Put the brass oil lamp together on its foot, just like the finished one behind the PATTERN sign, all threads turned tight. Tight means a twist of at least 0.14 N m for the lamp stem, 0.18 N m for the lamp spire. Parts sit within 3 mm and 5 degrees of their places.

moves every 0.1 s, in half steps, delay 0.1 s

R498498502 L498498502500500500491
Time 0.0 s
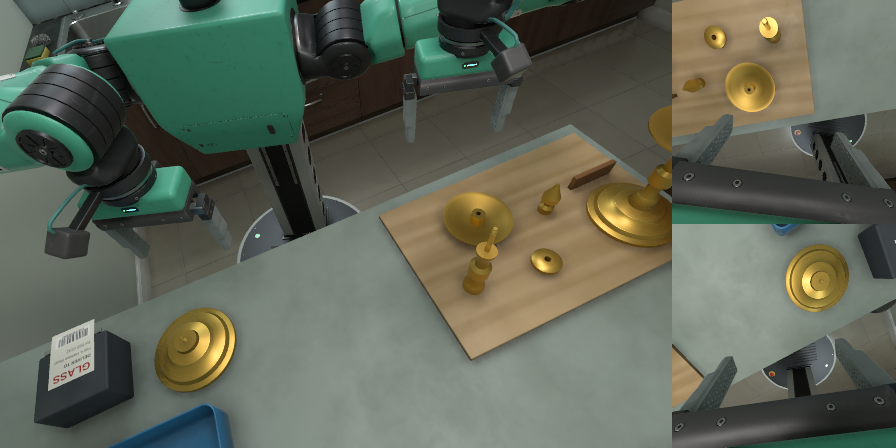C553 R435595317499600500400499497110e344553330 L531586352500600500400500497110e589563418

R483498512 L505504489500494500500
R461498527 L514512468500486500474e499506480
R433498543 L523522443500474500500e500510468
R412498556 L532532421500464500486e497502464
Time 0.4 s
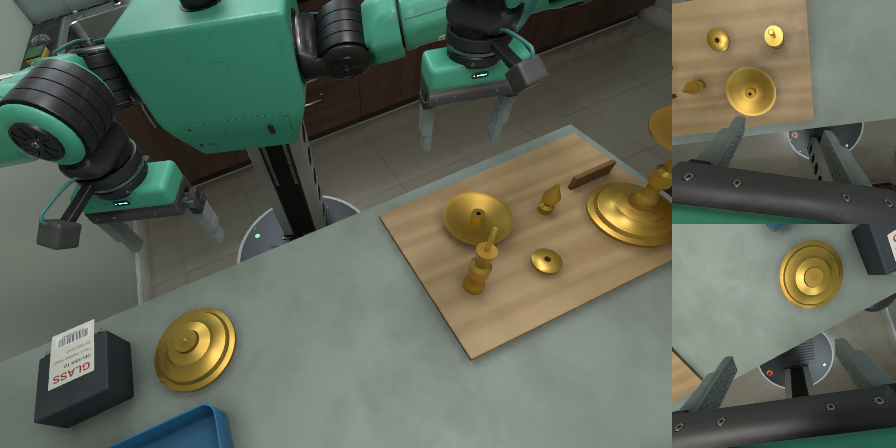C553 R430595321499600500400499497110e340553331 L534588347499600500401500490084e589563416

R400498566 L539546414500462498500
R396498570 L537560416498462498494
R396498570e400510551 L532578433498468498500
R398498570e399510560 L522592455498478500500
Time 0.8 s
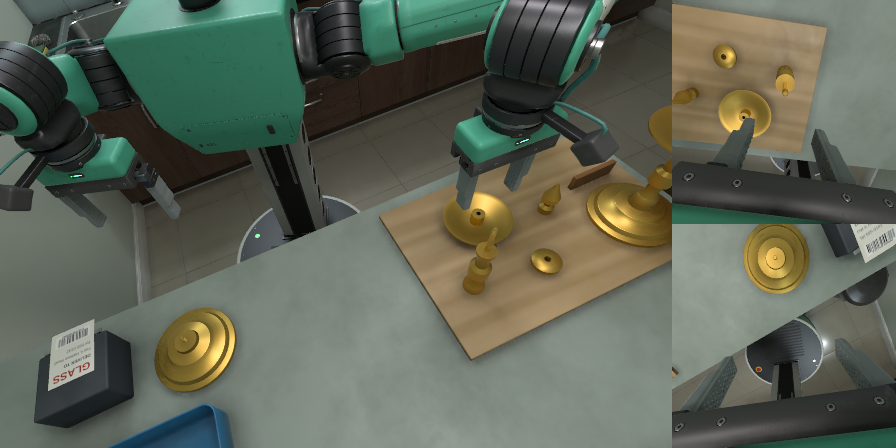C553 R410595334500600500400500497110e320554339 L541600329500600501407500463064e588563408

R398498570e402516565 L511586476498488500500
R398498570502500500500e405522573 L503568492e503526494
R413500560e420522567 L498540500
R433500545 L498516502
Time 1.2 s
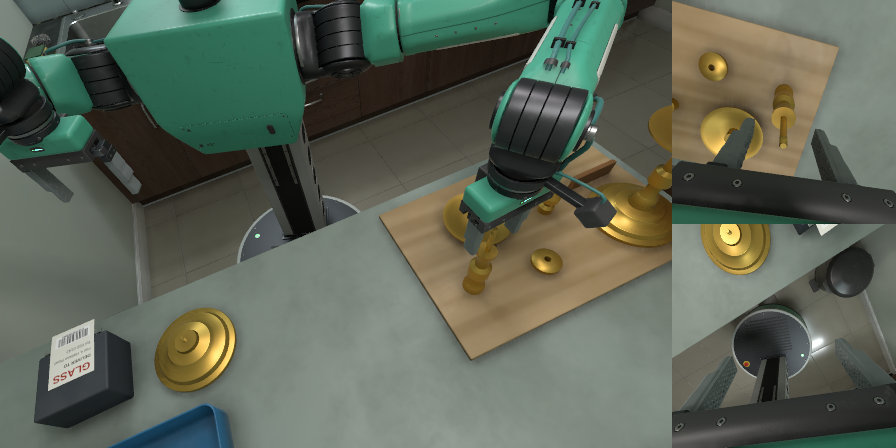C553 R391595347500600500400500497110e299557354 L544616324500600501410500456064e588567406

R459498528
R481498513
hold
hold
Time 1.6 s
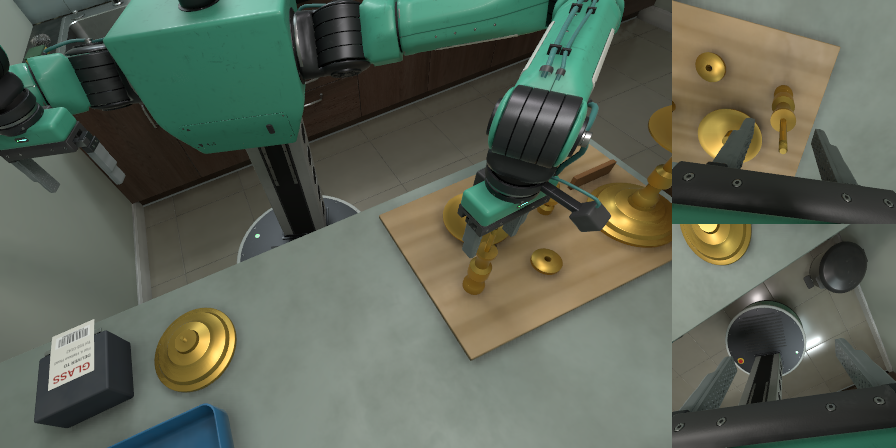C553 R382595353500600500400500497110e291560362 L544618324500600500410500456064e589568406

hold
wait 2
R497498504 L497496504
hold
hold
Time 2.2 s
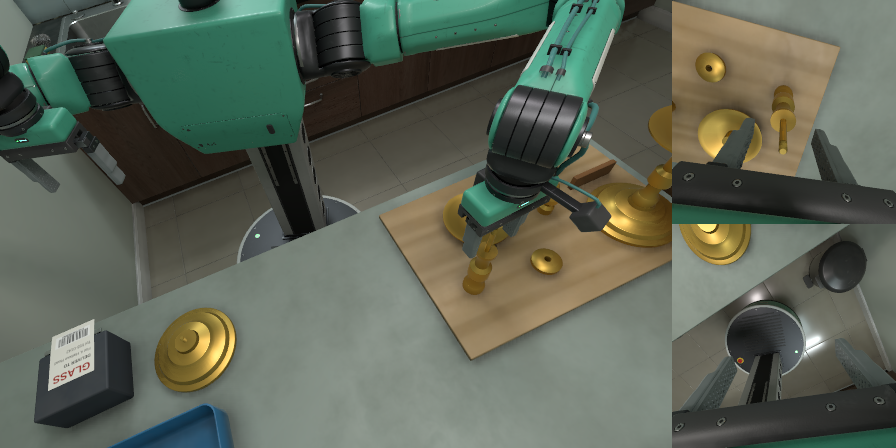C553 R382595353500600501400500497110e291560362 L544618324500600500410500456064e589568406

hold
hold
L500514502
L500530500
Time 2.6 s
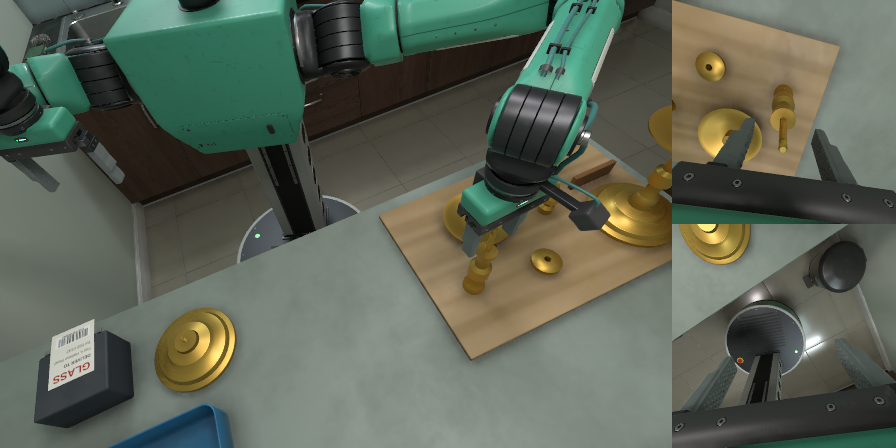C553 R381594353500600500400500497110e291560362 L544618324500600500410500456064e589568406

L500536500
L502534500e501520494
L500528502
L498522502498500500460
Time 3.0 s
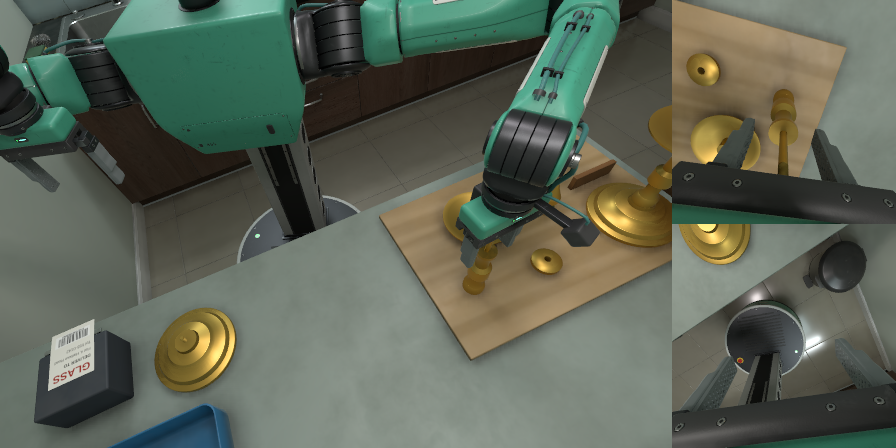C553 R381595353500600500400500497110e291560362 L544626324500600500410500456064e589571406

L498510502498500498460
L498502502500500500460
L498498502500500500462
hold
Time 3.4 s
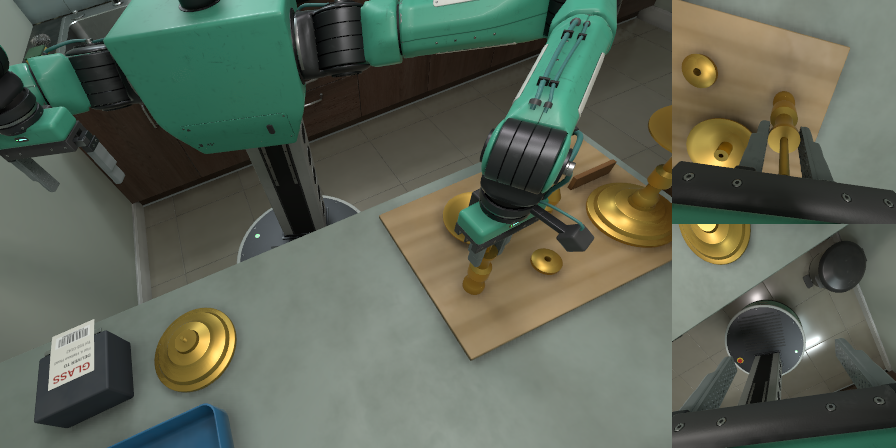C553 R381594354500600500400500497110e291560362 L544628324500600500410500456032e589573406

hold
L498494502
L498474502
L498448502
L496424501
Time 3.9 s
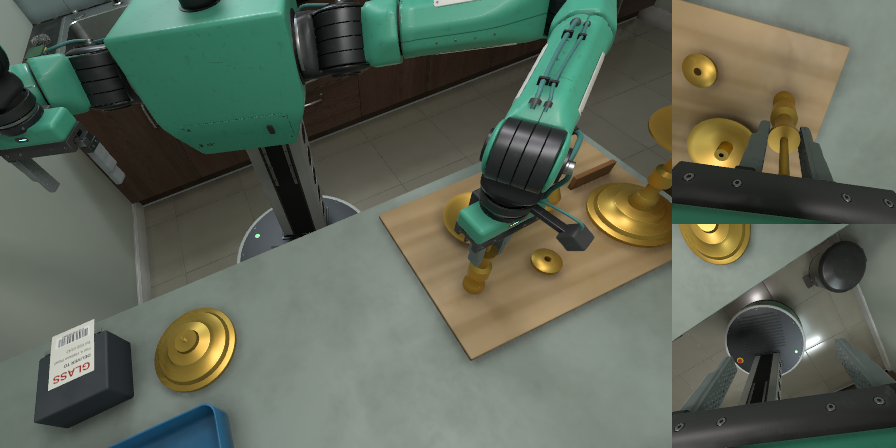C553 R382595353500600501400500497110e291560362 L544627324500600500410500456032e589572406

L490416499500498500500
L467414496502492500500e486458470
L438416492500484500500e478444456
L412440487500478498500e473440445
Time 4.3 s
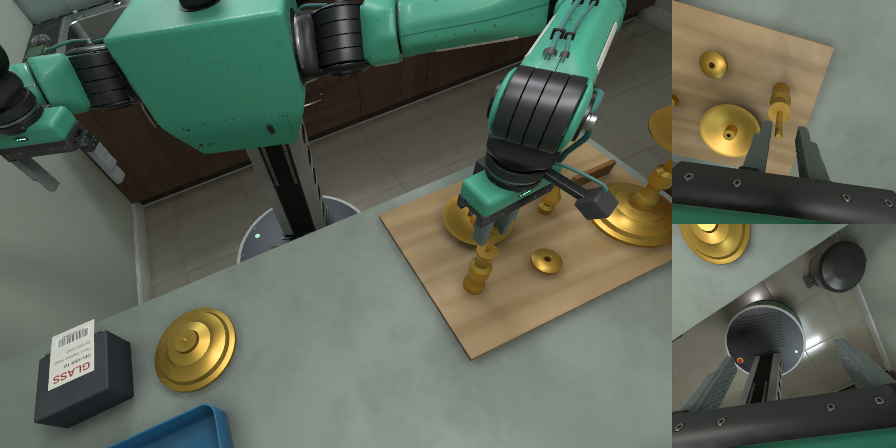C553 R381594354500600500400500497110e291560362 L541610323500600500411500454016e588567404

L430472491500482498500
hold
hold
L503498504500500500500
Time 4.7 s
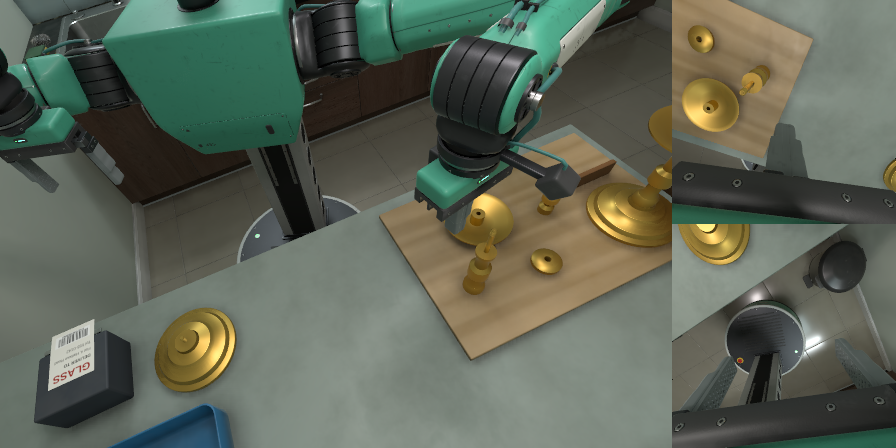C553 R381595353500600501400500497110e291560362 L528602321501600500417501444000e584559396

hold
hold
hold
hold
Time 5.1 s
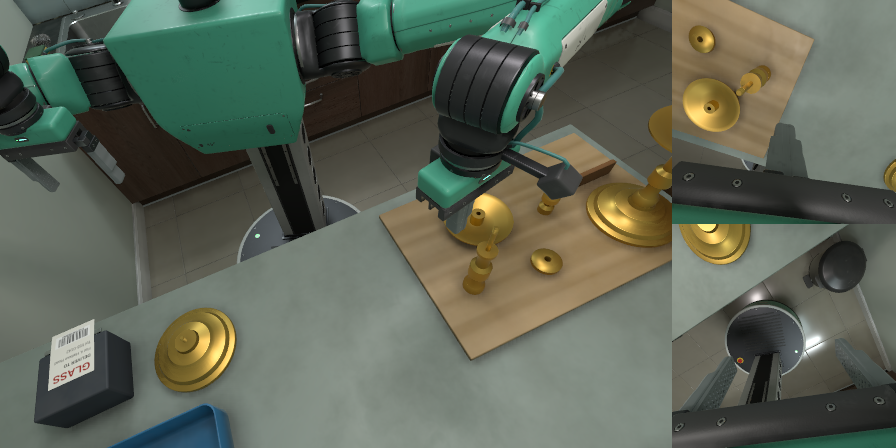C553 R381595353500600500400500497110e291560362 L528602321501600500417501444000e584559396

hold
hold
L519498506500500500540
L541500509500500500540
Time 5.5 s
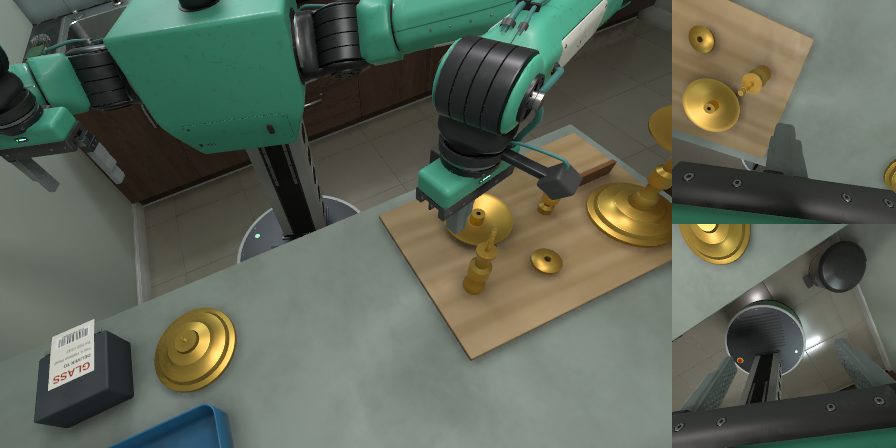C553 R381594353500600500400500497110e291560362 L528602321501600500417501444000e584559396

L556502511498500500540
L560506512498500500540
L548518510500500500540
L531536506500500500540
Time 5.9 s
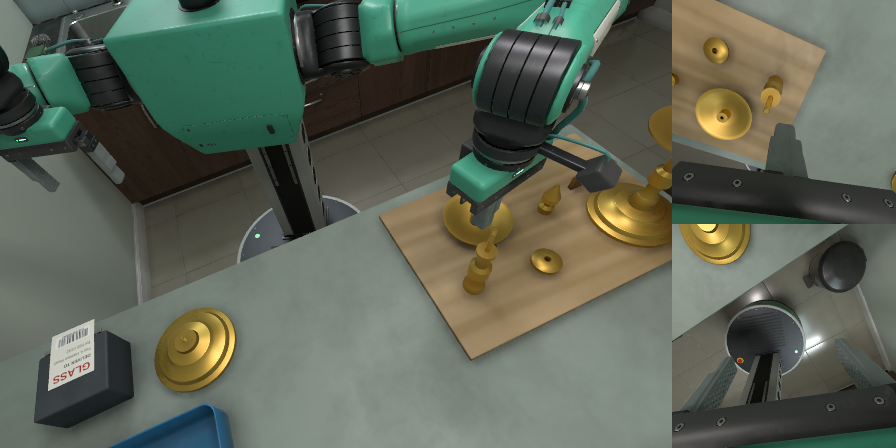C553 R381594354500600500400500497110e291560362 L539603323501600499417500444004e587564402

L515546504500500500538
L504550503
L498548502500500502500e500504500
L496540503e500502500
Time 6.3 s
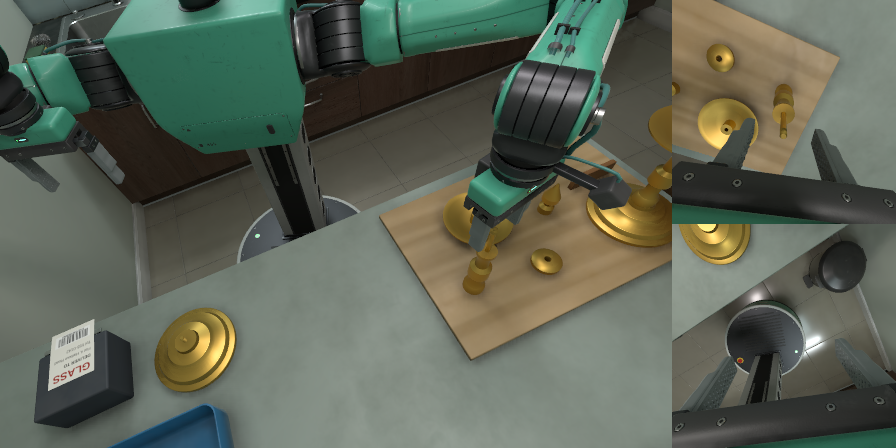C553 R381595353500600500400500497110e291560362 L544613324500600500417500444064e589569405

L496520503
L498506502
hold
hold
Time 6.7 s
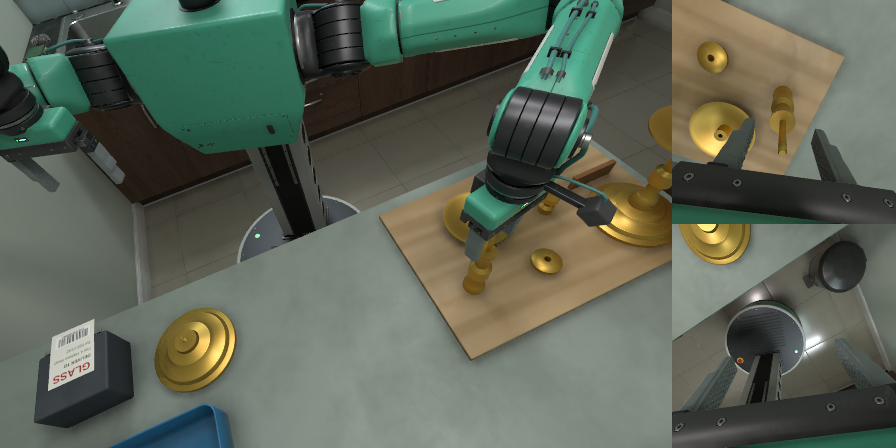C553 R381595353500600500400500497110e291560362 L544618324500600500417500444064e589570406

L500512502
L501528504
L501536504
L500532502
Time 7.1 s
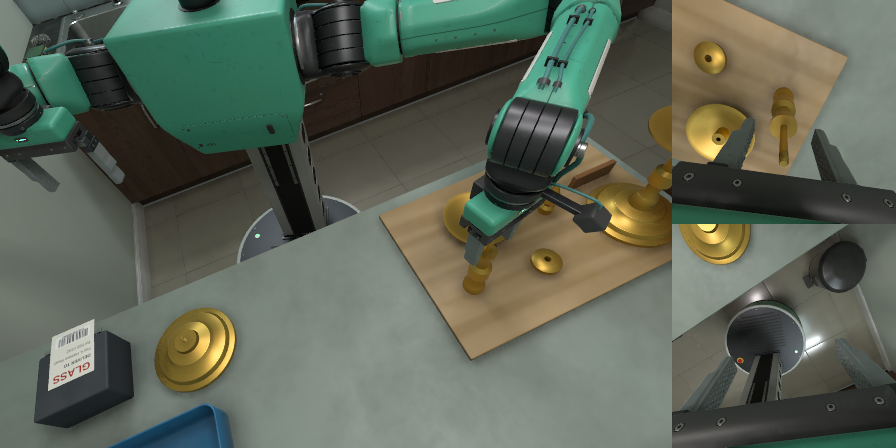C553 R381595353500600500400500497110e291560362 L544623324500600500417500444064e589571406

L500526502
L498520502500500500460
L498510502500500500460
L498502502500500500460
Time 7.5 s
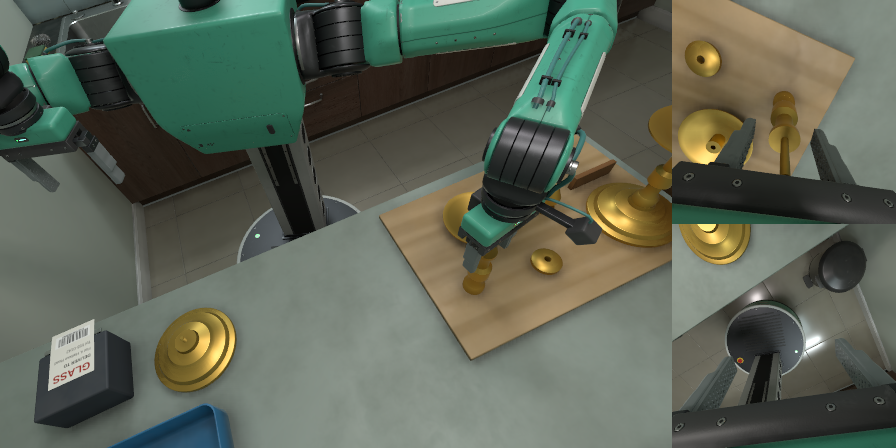C553 R381594353500600500400500497110e291560362 L544628324500600500417500444051e589573406

L498498502500500500460
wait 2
L498494502
L498474502
L498448502
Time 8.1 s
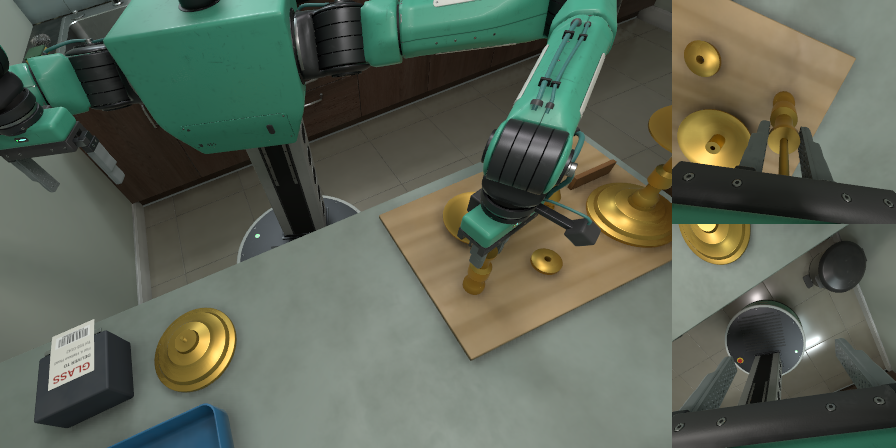C553 R381595353500600500400500497110e291560362 L544628324500600500417500444032e589573406

L496424501
L490410501500498498500
L467404496500494498500e486456472
L438410490498488498500e478442456
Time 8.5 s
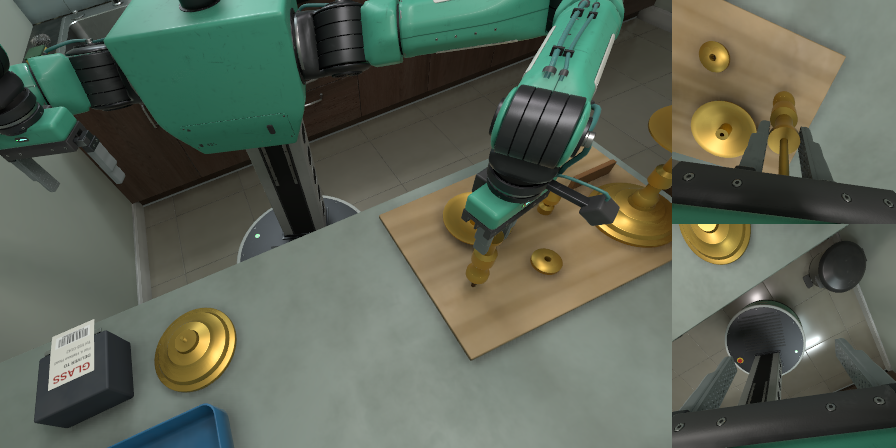C553 R382594354500600500400500497110e291560362 L544615324500600501418500443032e589570405

L409434486498480498500e470436443
L391462484500476500500e465440434
L383480483500476500500e458444427
L381488483500476500500e449446422
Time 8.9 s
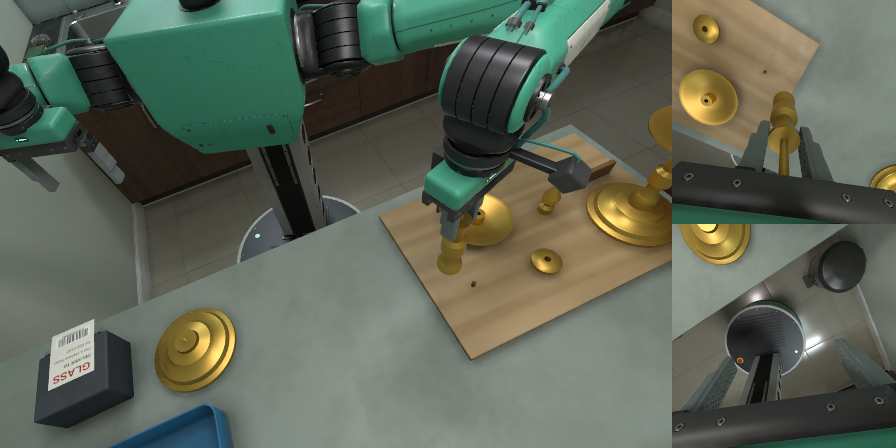C553 R381594353500600500400500497110e291560362 L529602321500600500424500435032e583558394

L381490483500474500500e444446423
L383492483500474500500e438448423
L383492483498474500500e429452422
L381492481498474500500e421454424
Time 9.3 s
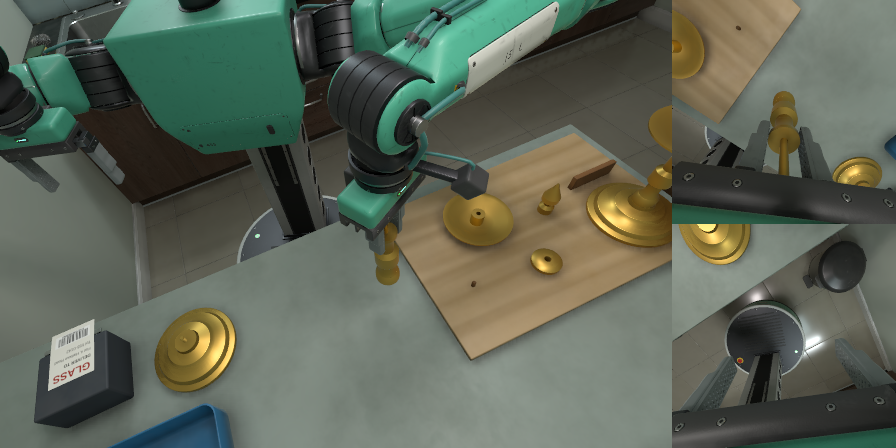C553 R381595353500600501400500497110e291560362 L504601317500600500438500422032e571546379

L381490481498474500500e416456426
L383490481500474500500e410460429
L383490481500474500500e405464434
L383492481498474500500e399470439
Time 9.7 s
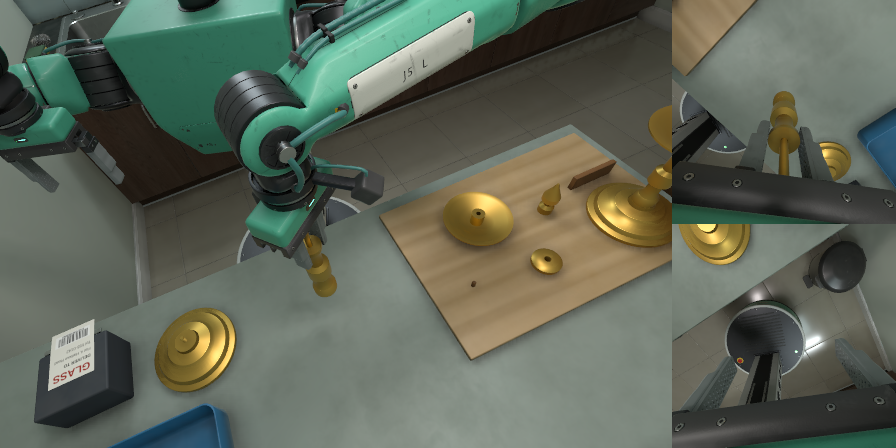C553 R381594353500600500400500497110e291560362 L475600313500600500456500410032e553537363

L383492481498474500500e396474445
L383490481498474500500e392478448
L383490481498474500500e391482454
L382492479498474500500e388488458
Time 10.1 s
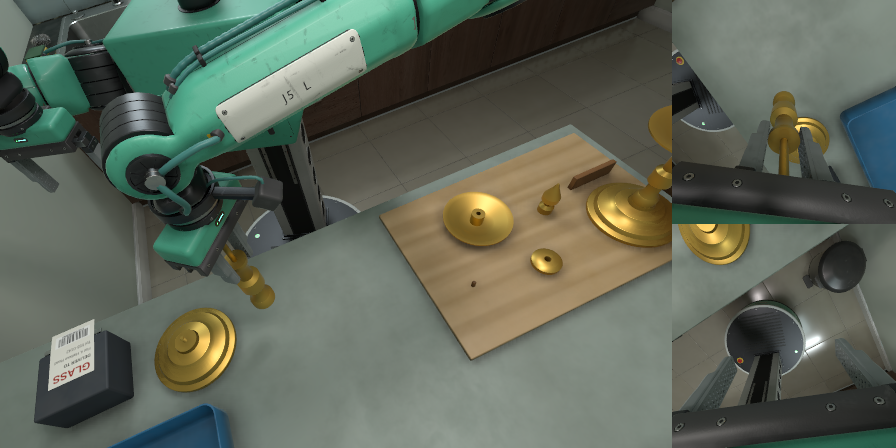C553 R381595353500600500400500497110e291560362 L449599309501600500474501404032e532531352

L382494479498474500500e384494465
L384498479498476500500e385500469
L399524483498478502500e397514469
L420550486498482502500e417526470
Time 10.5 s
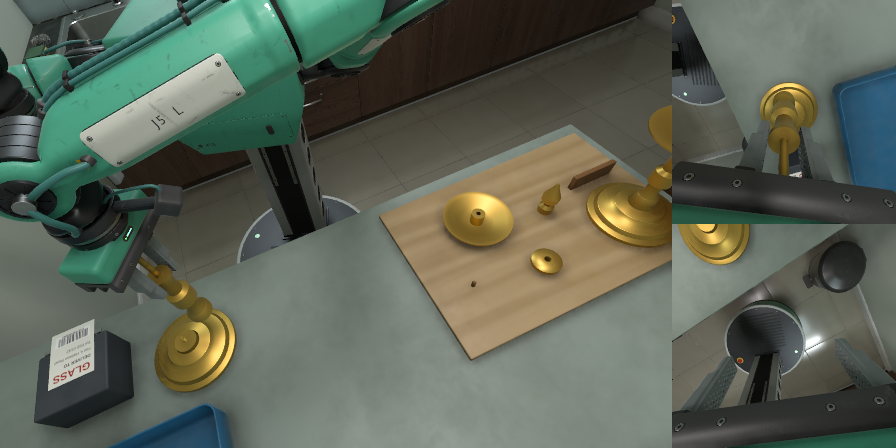C553 R381595353500600501400500497110e291560362 L424599305501600500492500400032e507528345

L455560492e448532474
L485550496500496500500e475528481
L502528500e492518489
Le497508496
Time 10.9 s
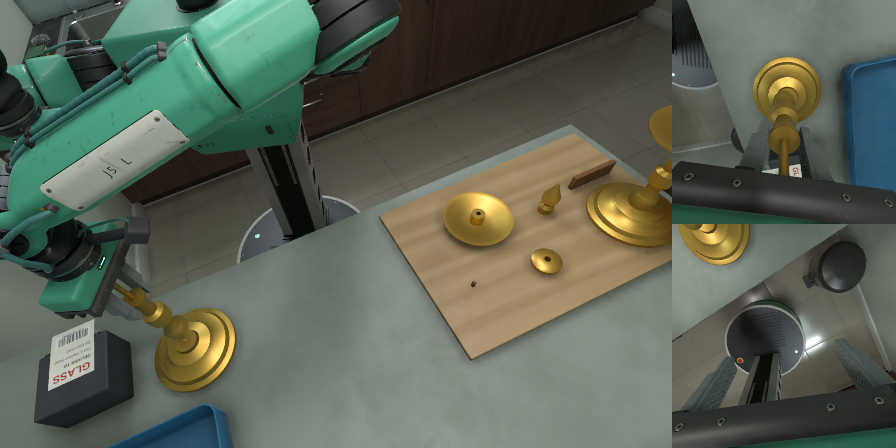C553 R381595353500600501400500497110e291560362 L412611303500600500500500400032e495533340

hold
hold
hold
hold
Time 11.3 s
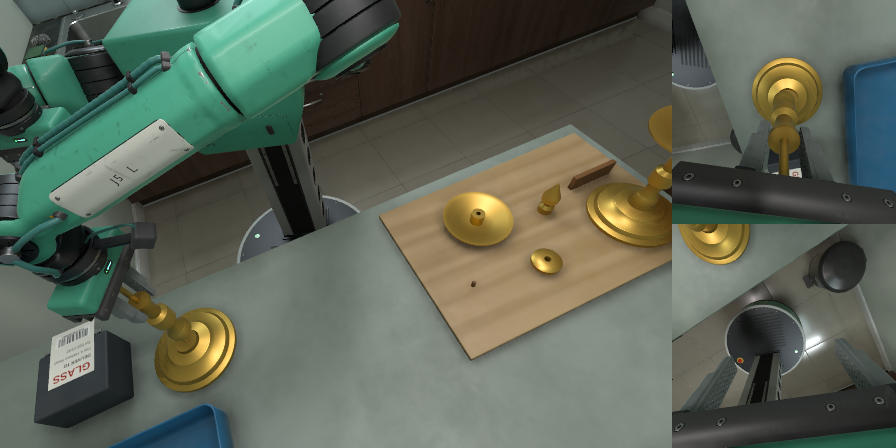C553 R381595353500600500400500497110e291560362 L412612303500600500500500400032e495534340

L504494501
L506496501
L506496501
hold
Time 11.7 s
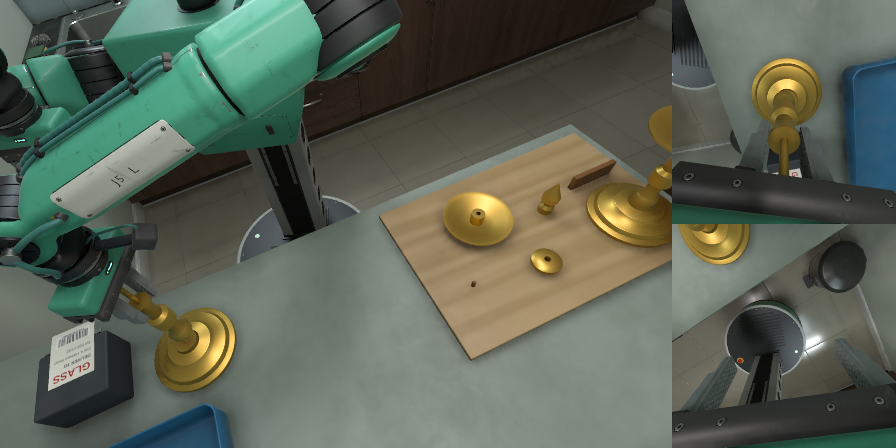C553 R381595353500600500400500497110e291560362 L413613303500600500500500400032e496534340

hold
L500494502
L496498497
L493502493
L495502495
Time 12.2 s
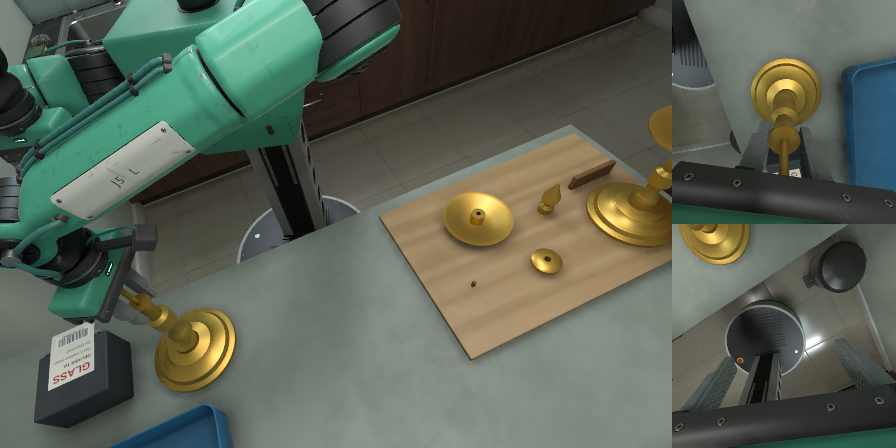C553 R381595353500600500400500497110e291560362 L412613302500600500500500400032e495535340

L500500498
L502500502
L503502504
L503504504
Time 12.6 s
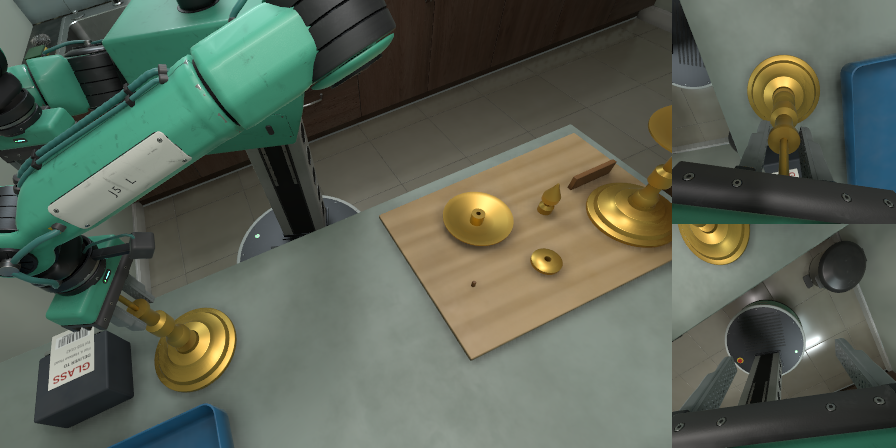C553 R381595353500600501400500497110e291560362 L411614301500600500501500400032e494536339

L502506502
L502508502
L501508504
L503510504
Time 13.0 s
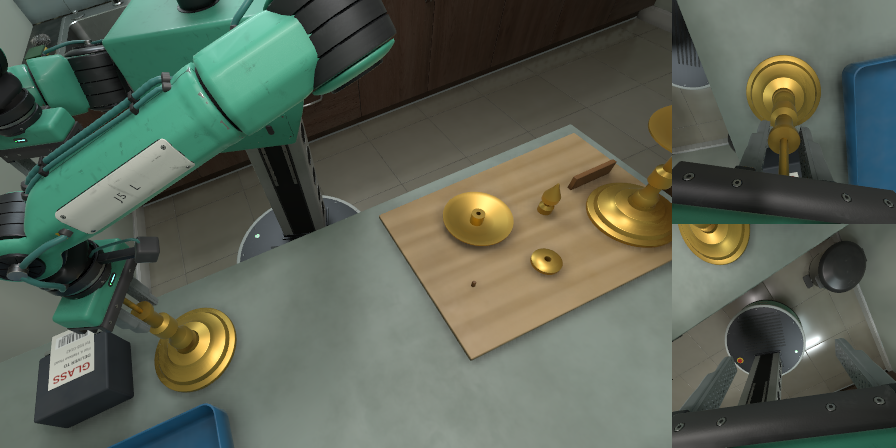C553 R381595353500600500400500497110e291560362 L411617301500600500501500400032e494537338

L502510502498508500500
L502504502500548500500e503518490
L500504502500592500500
L500504502500614500500e512536482
